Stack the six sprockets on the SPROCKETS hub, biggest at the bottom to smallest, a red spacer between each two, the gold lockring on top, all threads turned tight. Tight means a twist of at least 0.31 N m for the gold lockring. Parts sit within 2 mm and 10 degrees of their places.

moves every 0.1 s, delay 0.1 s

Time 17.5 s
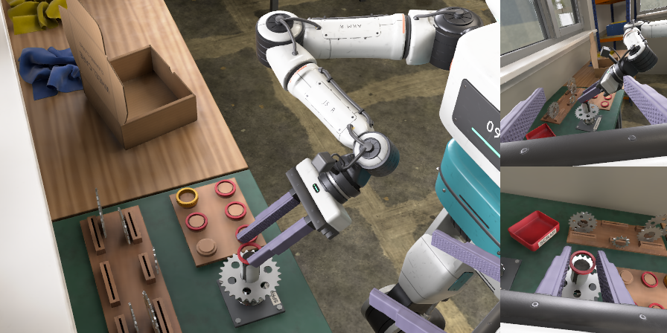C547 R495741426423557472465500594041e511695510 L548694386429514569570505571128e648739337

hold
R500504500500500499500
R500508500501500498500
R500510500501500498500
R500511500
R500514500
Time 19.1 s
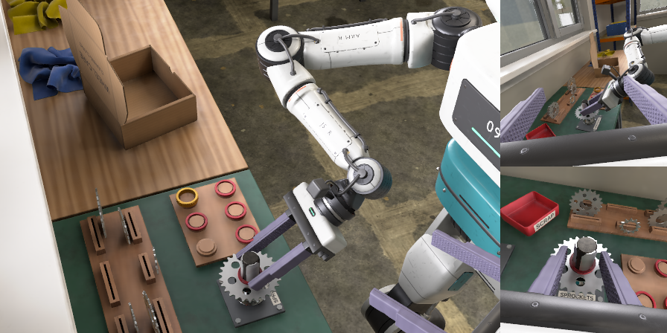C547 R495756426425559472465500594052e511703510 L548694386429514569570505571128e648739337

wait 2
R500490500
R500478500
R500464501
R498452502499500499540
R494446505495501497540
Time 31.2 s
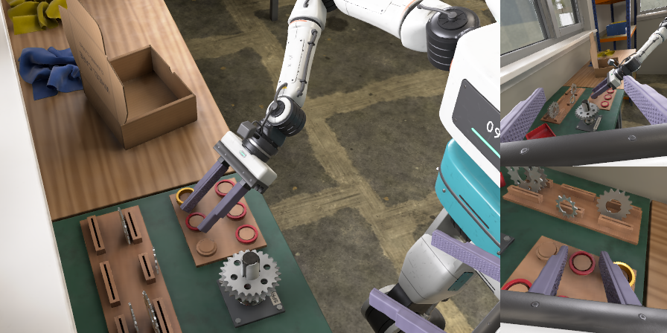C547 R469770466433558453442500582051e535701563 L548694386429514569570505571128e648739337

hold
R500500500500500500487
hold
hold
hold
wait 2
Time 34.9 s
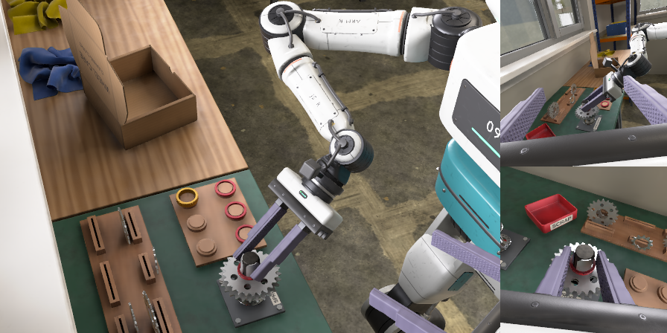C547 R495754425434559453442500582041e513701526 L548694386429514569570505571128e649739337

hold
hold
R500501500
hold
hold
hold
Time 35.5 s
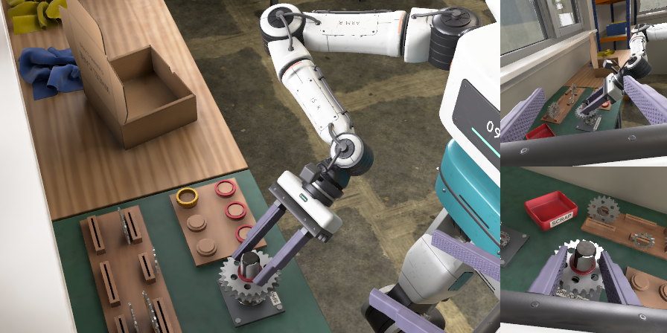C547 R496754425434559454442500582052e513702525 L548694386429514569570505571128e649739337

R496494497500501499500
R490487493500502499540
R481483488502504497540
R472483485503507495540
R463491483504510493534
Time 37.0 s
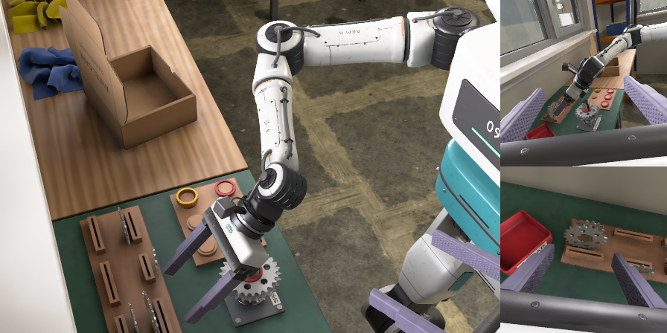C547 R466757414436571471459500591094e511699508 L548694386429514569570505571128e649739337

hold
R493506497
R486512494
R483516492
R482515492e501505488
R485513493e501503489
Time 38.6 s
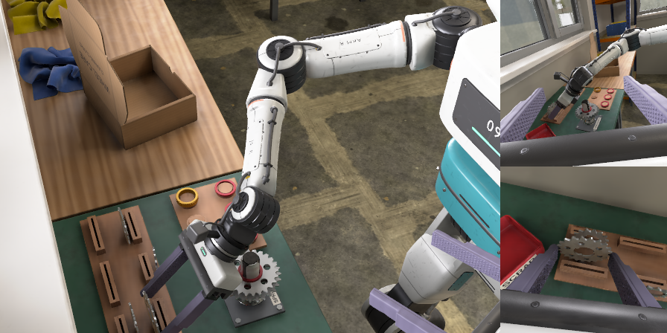C547 R456766410436571471459500591082e512703502 L548694386429514569570505571128e649739337

R500500500500500500493
R500500500500500500504
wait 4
R500490500
R500480500499501500500
R502469500495506496500
R504465501492511492500
R505468501488516488500
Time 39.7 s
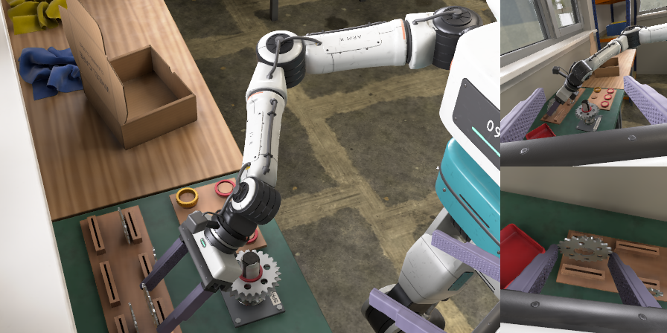C547 R457756410437572472465506593082e511698503 L548694386429514569570505571128e649739337

R507474501485520485500
R509477501484522483500
R511479502483523483500
R513482503483523483500
R514484504483522483500
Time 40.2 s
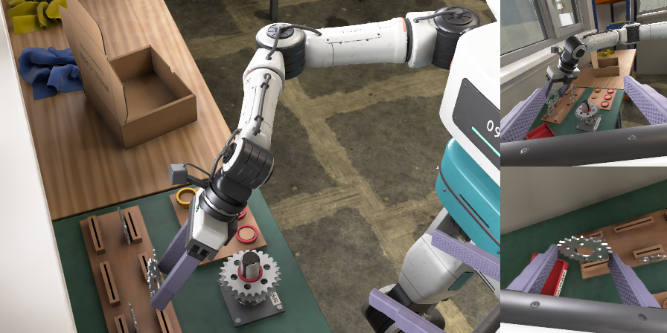C547 R462742411448581472509538592082e511696503 L548694386429514569570505571128e649739337

R516486504483522483500
R517488505483522483500e500501513
R518490506483522483500e500502516
R518492507483523483500
R519496507484523483500
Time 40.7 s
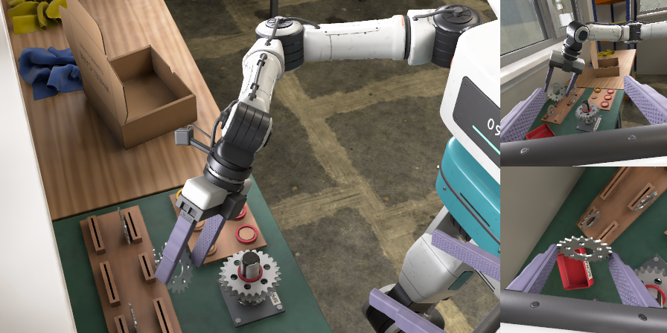C547 R471736413462585463558553562082e511698511 L548694386429514569570505571128e649739337

R519497507484522483500
R519499508483522483500
R518500508483522483500
R518502508483522483500
R518503507483522483500
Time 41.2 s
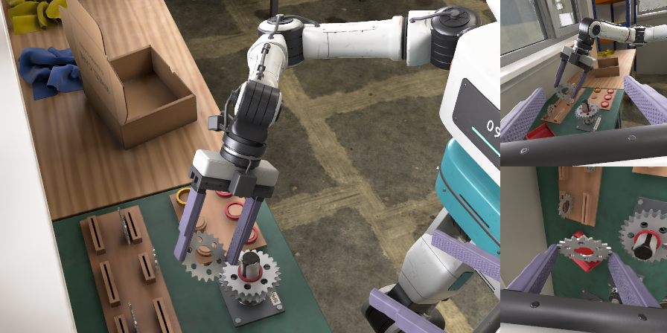C547 R481735418470582450590541513082e513705522 L548694386429514569570505571128e649739337

R518505508483522483500
R518506509483522483500
R520509509484521484500
R521511509486518486500
R518513508491512490500
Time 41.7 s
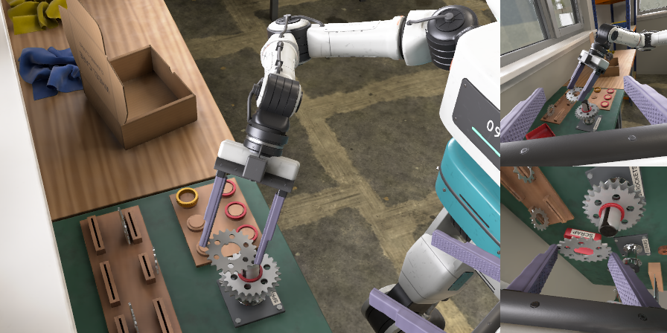C547 R492738422471573438594509466082e520715536 L548694386429514569570505571128e649739337

R514513506496506495500e507505514
R508508503498502498500
R502503501500500499500
hold
hold
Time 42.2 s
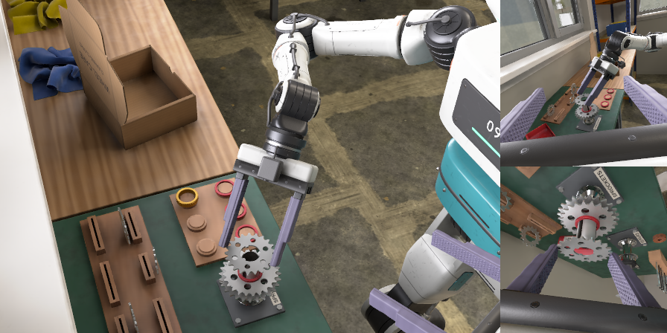C547 R497743424470571436591500458082e522716540 L548694386429514569570505571128e649739337

R500504500
R501509500
R500512500
R500513500
R500515500
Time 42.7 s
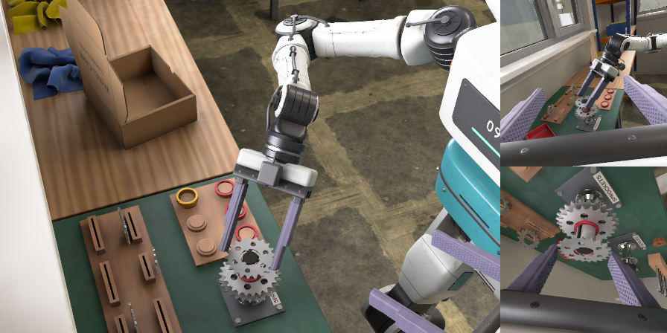C547 R497746424471571436591500458082e522718540 L548694386429514569570505571128e649739337

R500518501
R500516500
R500512500500500501513
R500506500
hold
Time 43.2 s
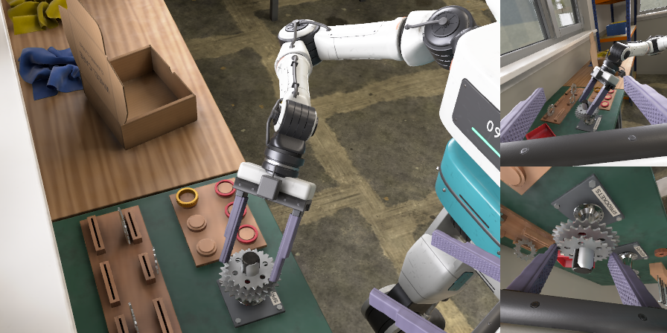C547 R497754424470571436591501458082e524721541 L548694386429514569570505571128e649739337

hold
hold
hold
R500493501502498501500
R500486503505495503500
R501485507510491507500
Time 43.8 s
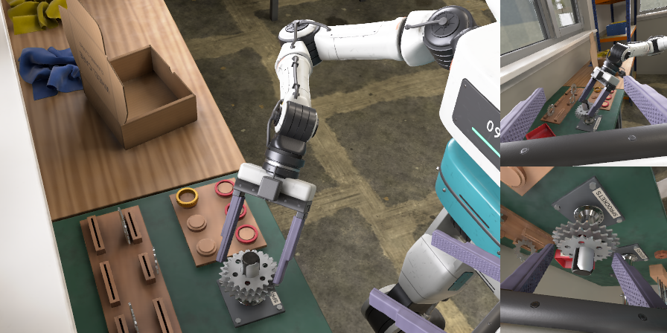C547 R497752425471572437592503460095e523719540 L548694386429514569570505571128e649739337

R501488512515487511500
R501492514519483514500
R501495515521482515500
R501499515522482515500
R501501515522481514460
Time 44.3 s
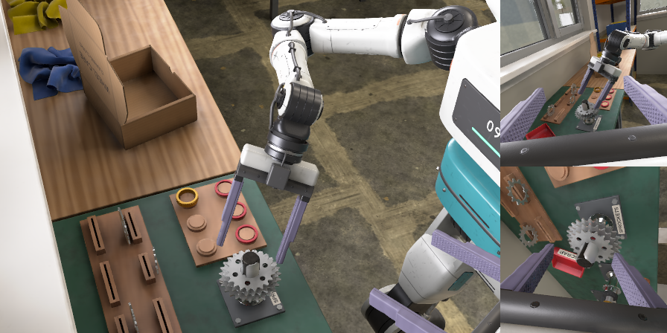C547 R497748431469581451595530489095e519712537 L548694386429514569570505571128e649739337

R500502516521481514460
R500503516521482515460
R501504515521481515500
R500505514521481515473
R500505515521482515500e496490490
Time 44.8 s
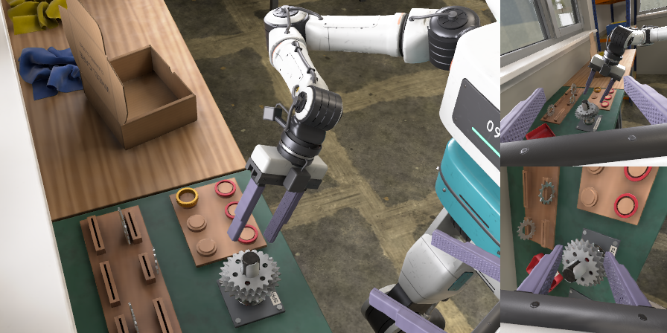C547 R497749439459587472578549538057e515706531 L548694386429514569570505571128e649739337

R500506514521482515500e496490490
R500506514521482515500
R500507514521481515500
R500507514521481515500
R500507514521482515500
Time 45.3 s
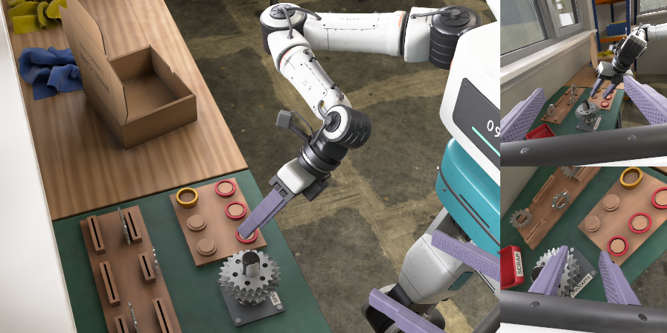C547 R497752448439578489539541583051e513701526 L548694386429514569570505571128e649739337

R500507513521482515500
R500508512521482515500
R500509513520483514500
R499511514518485512500
R499513513512489509500
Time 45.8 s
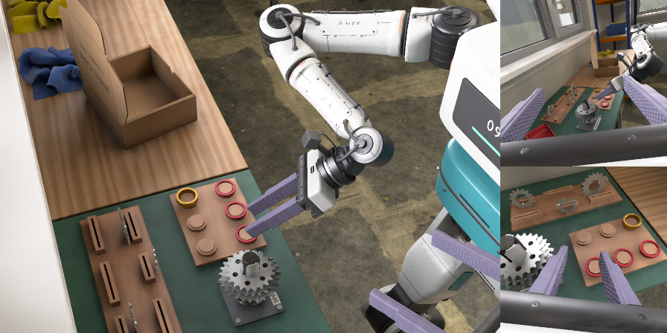C547 R497757455422562493499510599051e513701524 L548694386429514569570505571128e649739337

R498512510507494505500
R499508506
R500503502501500500500
hold
hold
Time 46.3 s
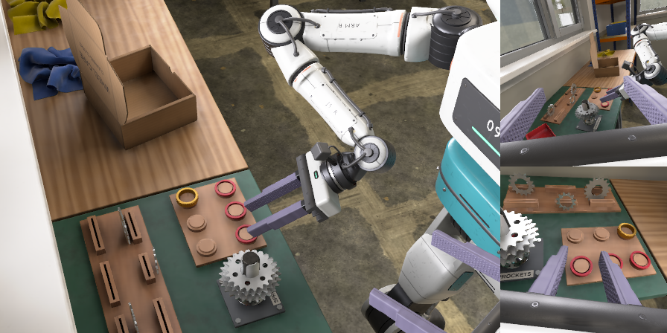C547 R497761459418557492491500600051e513702525 L548694386429514569570505571128e649739337

R497506500e499498500
R495512500
R495515499
R495515499
R496514500
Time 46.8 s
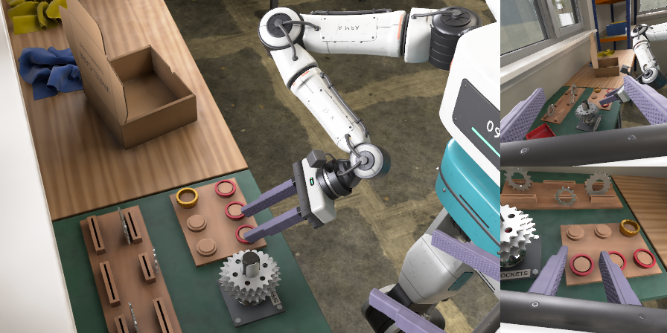C547 R495767459418557493491500600051e513704525 L548694386429514569570505571128e649739337

R497510500
R498505500
R499502500
hold
R500500500500500500487
hold
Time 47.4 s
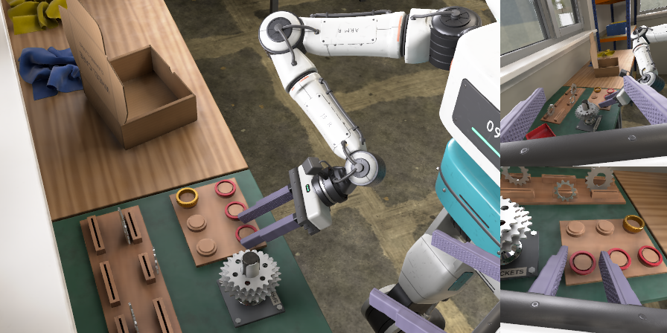C547 R494770459418557493491500600051e514705525 L548694386429514569570505571128e649739337

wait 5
R500500500500500500496
hold
hold
R500490500
R500477499
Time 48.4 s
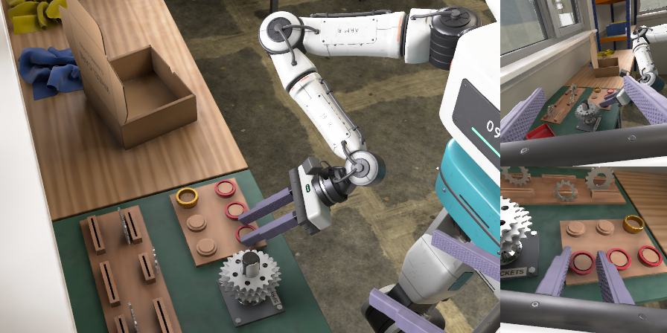C547 R494770459418557493491500600041e514705525 L548694386429514569570505571128e649739337

R500463496500499500500
R501453491500497500500
R501449482500494500500
R501452472500490500500
R502462461500489500500e497475485
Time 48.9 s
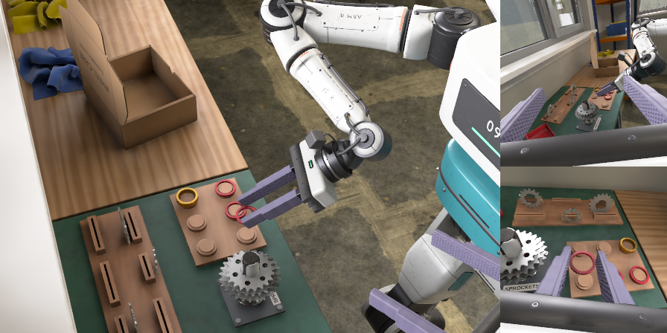C547 R494747453419558487484500599041e513691526 L548694386429514569570505571128e649739337

R503474453500489501500e495481475
R502490450500490501500
R502503454500491500500
R502509467499494500500
R501511482
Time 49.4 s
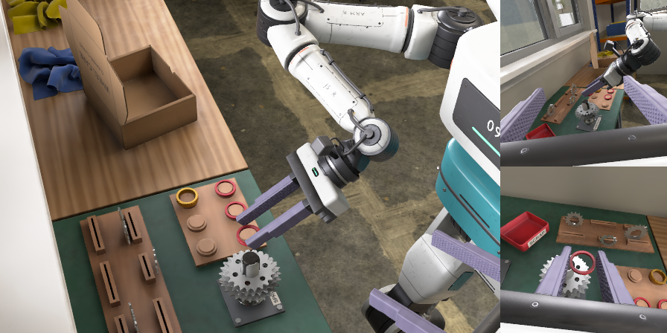C547 R495739429423558473467499594041e511688511 L548694386429514569570505571128e649739337

R501508493
hold
R500500500
hold
R500501500
R500504501501500499500
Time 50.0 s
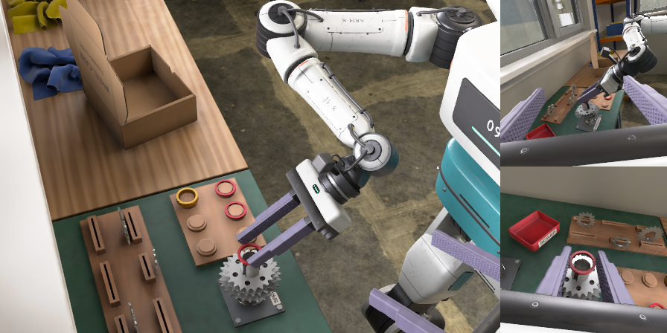C547 R495741425423557472466500594041e511689509 L548694386429514569570505571128e649739337

R499508501501500497500
R499510500501500498500
R500511500
R500514500
R500517500
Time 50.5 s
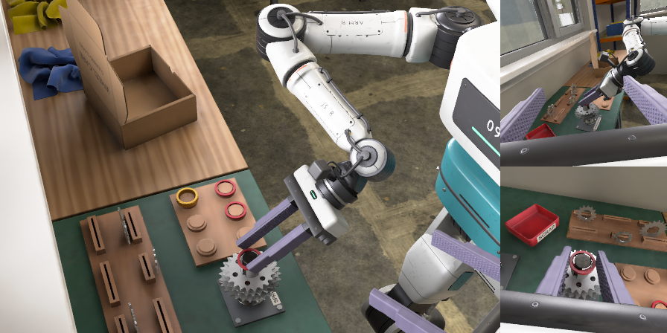C547 R495747426424559472466500594041e511692509 L548694386429514569570505571128e649739337

R500516500
R501512500500500500511
R501507500
R500502500
hold
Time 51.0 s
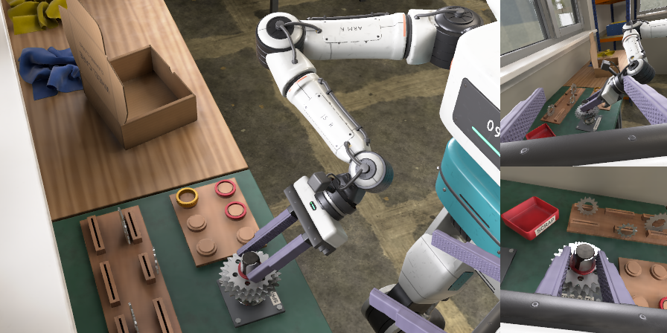C547 R496753426424559472466500594052e511695508 L548694386429514569570505571128e649739337

hold
hold
R500490500
R499478500
R497463502
R494454506500499500531
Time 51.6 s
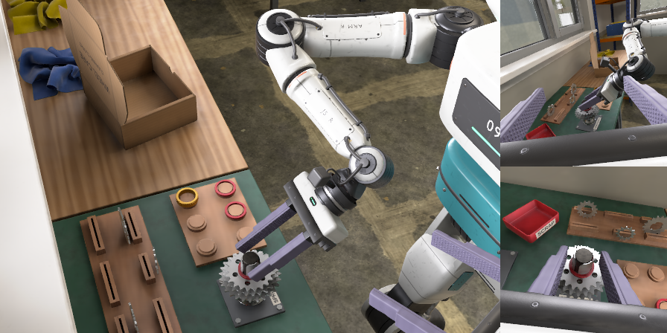C547 R495748426424559472465500594052e511692509 L548694386429514569570505571128e649739337

R486458513
R477471521
R466490529500500501500
R458506535e511506552
R455519538499499501500e516510552
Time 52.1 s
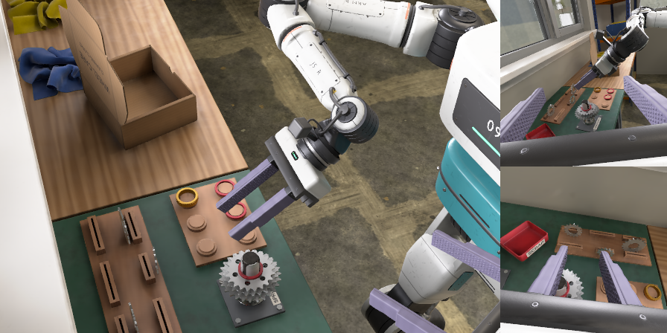C547 R483731437424559472465500594052e515685531 L548694386429514569570505571128e649738337

R456527537
R457533535
R458536533500500501500
R461537530
R465535526
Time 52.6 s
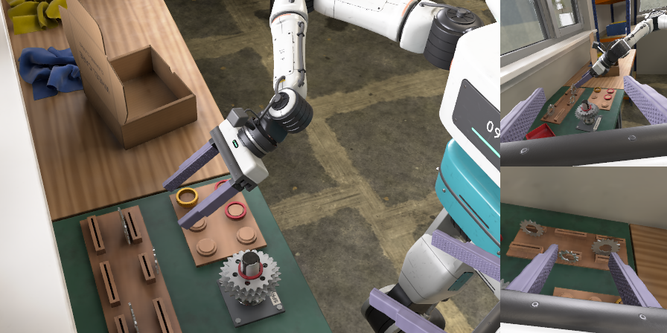C547 R459748456424558470464500593083e523693549 L548694386429514569570505571128e649739337

R474527517
R483518509
R491509504
hold
hold
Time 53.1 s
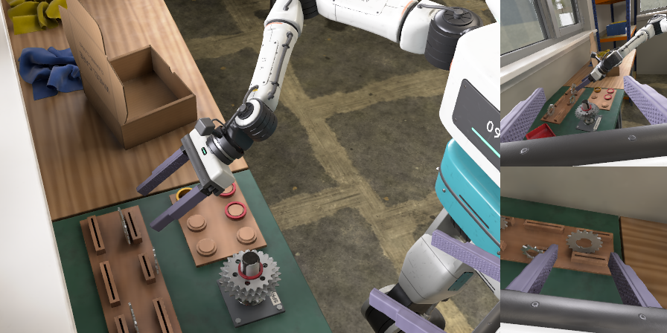C547 R448759463424558470464500593083e523696550 L548694386429514569570505571128e649739337

hold
hold
R493506496
R486512494
R482515493500499500500
R482514493
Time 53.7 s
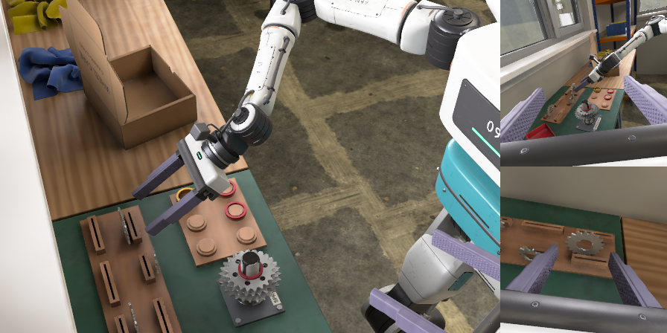C547 R444762461424558470464500593083e521698546 L548694386429514569570505571128e649739337

R485513494
R488511495
R493505497
R498501499
hold
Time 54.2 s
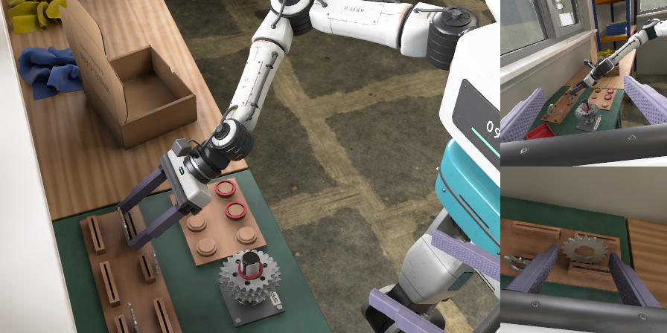C547 R438767458424558470463500593083e519700542 L548694386429514569570505571128e649739337

R500500501500500500484
hold
hold
hold
hold
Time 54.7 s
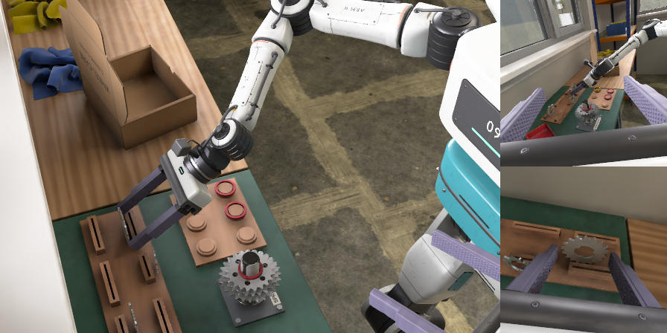C547 R438767459424558470463500593071e519700542 L548694386429514569570505571128e649739337

R500500500500500500493
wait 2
R500490500e500493501
R501479499499501500500e500487502
R506468497496505497500
R511464494493510493500
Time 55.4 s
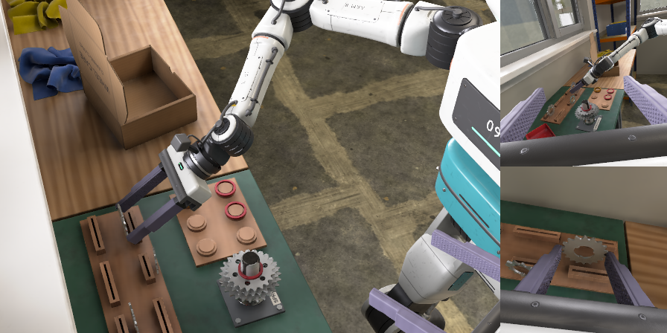C547 R439761458424558470464502593071e519696543 L548694386429514569570505571128e649739337

R516467490488515488500
R520476487485519485500
R521482487484522484500
R523486486483522484500
R523488487482522484500
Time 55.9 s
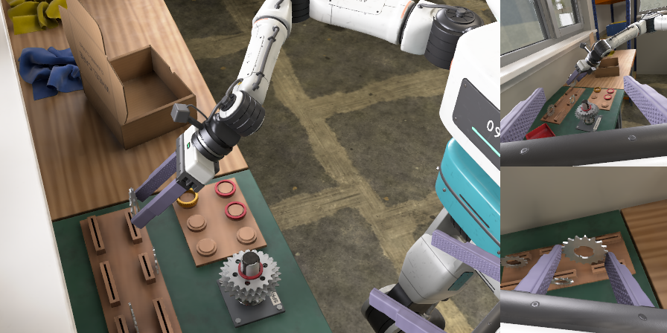C547 R447747453430568477496528596071e517691539 L548694386429514569570505571128e649739337

R522490487482522483500
R522492486483522483500
R523493485483522483500
R524494486483522483500e497495490
R523494487483523483500
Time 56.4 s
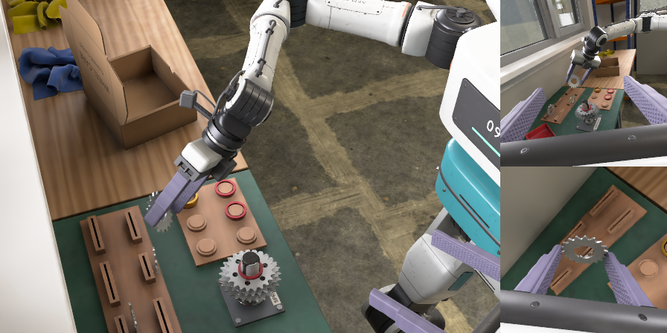C547 R461742445447582479550551570071e515689532 L548694386429514569570505571128e649739337

R522495486482523484500
R523497486482522484500
R523497486482522483500
R523497487483522483500
R523499487483522483500
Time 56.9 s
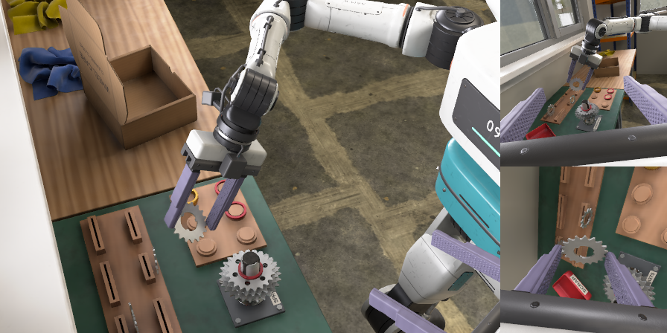C547 R474739437463588470587545522071e514691531 L548694386429514569570505571128e649739337

R522500487482522483500
R522501487482522483500
R524501487483522483500
R527502485484521485500e503508508
R529505484486518487500e502506505
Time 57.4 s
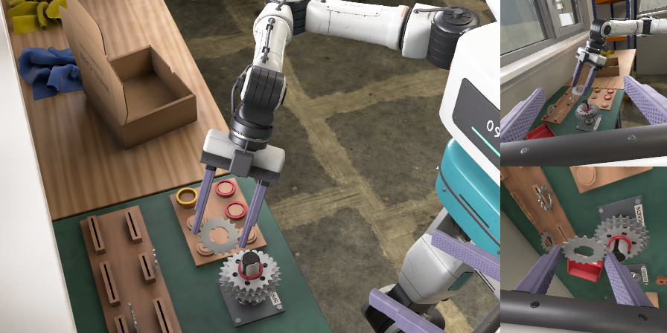C547 R487740430474585454595514473071e515696534 L548694386429514569570505571128e649738337

R525508487491511491500e501508502
R518508490495505495500e500508499
R510505494
hold
hold
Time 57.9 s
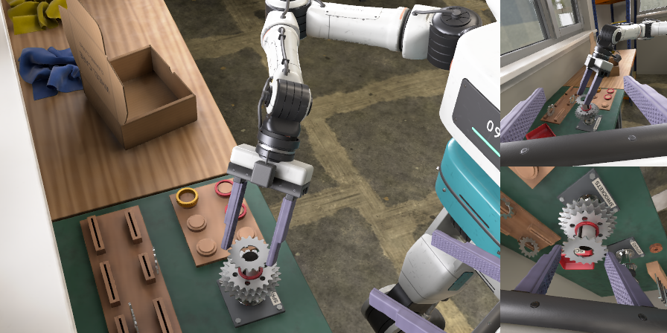C547 R497743425476582448591500458071e516699534 L548694386429514569570505571128e649739337

hold
R500505501
R500511501
R500515500500500501500
R500517500
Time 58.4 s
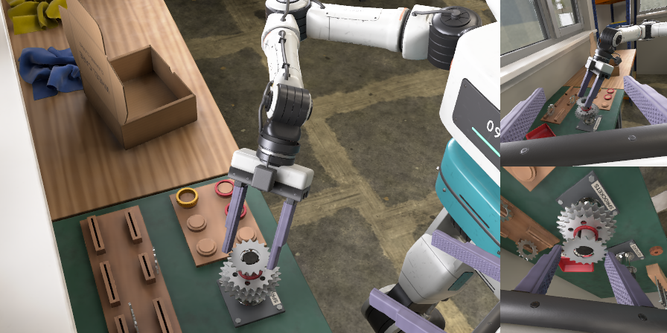C547 R497747425476582448591500458071e516701535 L548694386429514569570505571128e649739337

R500517500
R500515500500500500512
R500508501
R500502500
R500500500
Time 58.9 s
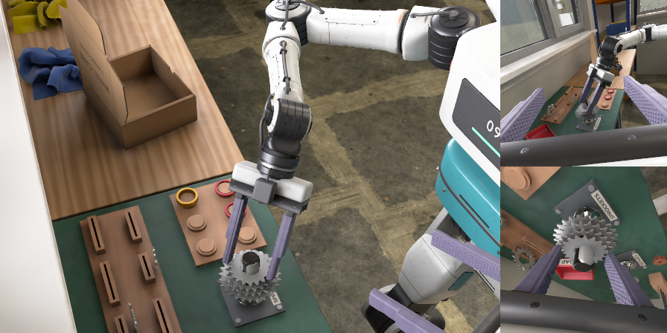C547 R497753425475582448591501458079e516703535 L548694386429514569570505571128e649739337

hold
hold
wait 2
R500493503501498501500
R500485506503495503500
R499484512506489506500
